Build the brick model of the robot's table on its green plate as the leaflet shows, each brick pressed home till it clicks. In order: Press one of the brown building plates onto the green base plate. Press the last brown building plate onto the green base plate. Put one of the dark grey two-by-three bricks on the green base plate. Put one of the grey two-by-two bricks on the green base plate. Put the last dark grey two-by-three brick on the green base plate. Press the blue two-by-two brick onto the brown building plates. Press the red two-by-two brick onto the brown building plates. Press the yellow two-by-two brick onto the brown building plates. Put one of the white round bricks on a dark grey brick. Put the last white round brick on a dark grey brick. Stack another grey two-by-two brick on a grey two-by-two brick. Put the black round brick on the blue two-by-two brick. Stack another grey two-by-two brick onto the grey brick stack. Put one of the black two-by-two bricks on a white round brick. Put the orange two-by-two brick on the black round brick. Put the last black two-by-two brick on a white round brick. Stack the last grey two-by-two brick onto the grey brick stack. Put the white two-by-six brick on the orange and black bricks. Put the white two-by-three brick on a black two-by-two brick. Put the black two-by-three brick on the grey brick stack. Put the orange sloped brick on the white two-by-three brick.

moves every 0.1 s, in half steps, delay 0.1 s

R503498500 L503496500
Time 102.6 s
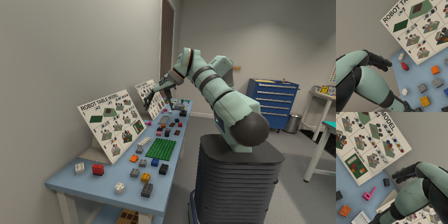C519 R503546505500600500400500500081t513490603i518589604m503589605e546523574 L496545393500600499600500500081t513510603i518411604m503410605e556539342

R504492502 L504490502
R506478500e507480499 L507478502e507478502
R507462502500500503500e514460498 L507462502500500503500e517456501
R510450502e517448499 L508448501e517444501
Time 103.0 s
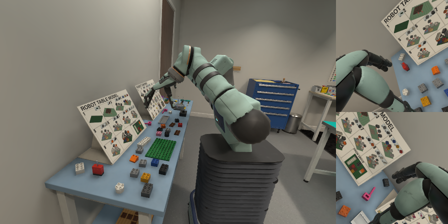C519 R503543505500600500400500500081t513490603i518589604m503589605e546522574 L496542393500600499600500500081t513510603i518411604m503410605e557537342

R508446501e517446496 L508444501e512444505
R503450500e513452494 L503450500e505450506
R498454501e510456494 L498454501e502456506
R497458500e510456497 L498458501e507456505
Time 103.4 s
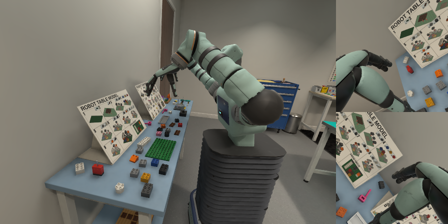C519 R505531505499600500400499500081t513490603i518589604m503589605e551510574 L497530393499600499600501500081t513510603i518411604m503410605e561525343

R500460500e510456497 L501460502e508456504
R501458502e512456498 L503458500e507454505
R504458502e510456497 L503458500e507454505
R501462502e510456497 L501460502e504456505
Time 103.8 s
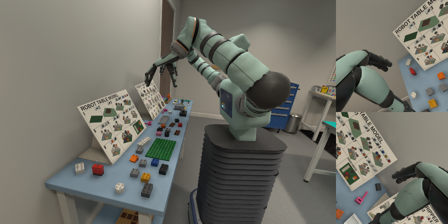C519 R504523505499600500400499500081t513490603i518589604m503589605e554499573 L497521393499600499600501500081t513510603i518411604m503410605e563514344

R498460501e509456495 L498460501e502456506
R498464501e507458496 L496464501500500500500e504456505
R498474501500500500500e506462498 L498476501e507460502
R498488501499500498500e502478499 L498490501e504480502
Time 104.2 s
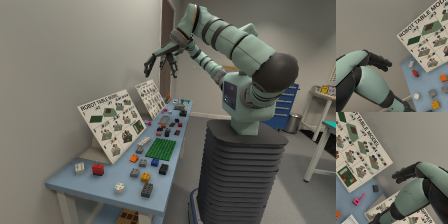C519 R504515505499600500400499500081t513490603i518589604m503589605e556489572 L496513393500600499600500500081t513510603i518411604m503410605e564504344

R500498500 L501496502500500500500
R500500500500500500500
hold
hold
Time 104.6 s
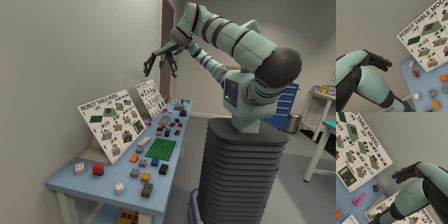C519 R503515505500600500400500500081t513490603i518589604m503589605e556487572 L495513393500600499600500500081t513510603i518411604m503410605e565501344

hold
R506496500
R506500495493500498500
R507508484484500493500
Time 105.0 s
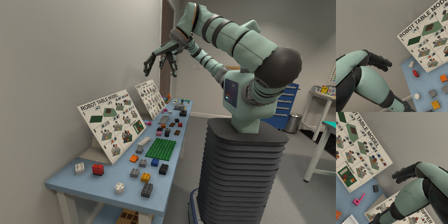C519 R504515504500600499400500500081t513490603i518589604m503589605e556487572 L496513393500600499600500500081t513510603i518411604m503410605e565501344

R511514470474500488500e494514505
R516520457463500481500e492522509
R524518448451502476500e488532510
R529512439439506468500e486540512 L503496500
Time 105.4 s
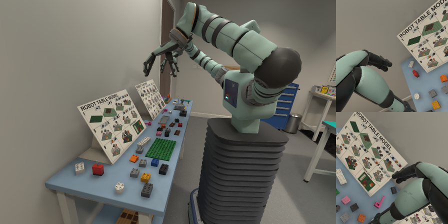C519 R506519496512596476401512499081t513490603i518589604m503590605e555490573 L495513393500600499600500500081t513510603i518411604m503410605e565501344

R535504433430512457500e488544513
R537488432421516446500e490552519
R534468435410522434500e493554519
R526446447403530422500e501558526
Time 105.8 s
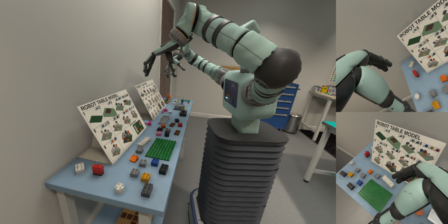C519 R514517479535561429410544494081t513490603i518589604m503590605e552499576 L495513393500600499600500500081t513510603i518411604m503410605e565501344

R510426465399536408500e502568527
R488412492395540395500e506570526
R458410525394542383500e513572528
R430422559392540372500e518574527
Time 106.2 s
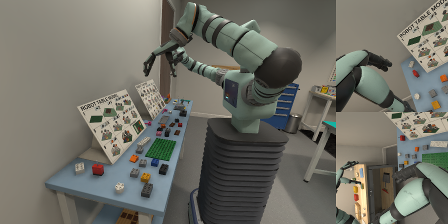C519 R513498473520470407453581464081t513490603i518589604m503590605e553512582 L496513393500600499600500500081t513510603i518411604m503410605e565501344

R406448593388540364500
R389486620388540361500
R387532642387540360500
R399576650387542363500
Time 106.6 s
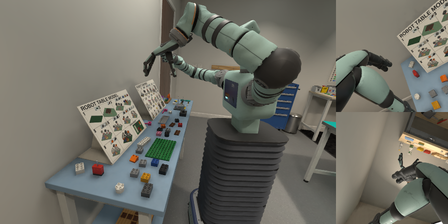C519 R488490496437433462507544410081t513490603i518589604m503590605e559526588 L495513393500600499600500500081t513510603i518411604m503410605e565501344

R422616652389544369500
R452646645394548377500
R486662629399552386500
R518664611408554394500e550542516
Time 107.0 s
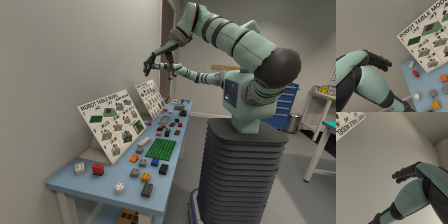C519 R472520531403514519477465409081t513490603i518589604m503590605e569538593 L496513393500600499600500500081t513510603i518411604m503410605e565501344

R543652594419554404500e547530513
R562632576431554415500e540516511
R573612562444554424500e537510510
R575592549453548432500e533506508
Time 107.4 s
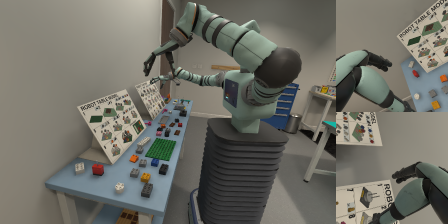C519 R484554550447582520420459455081t513490603i518589604m503590605e580544596 L496513394500600499600500500081t513510603i518411604m503410605e565501344

R573572537462542443500e529502507
R569556529473538452500e522502505
R558540519481530461500e517500504
R546526514485522470500e510498502
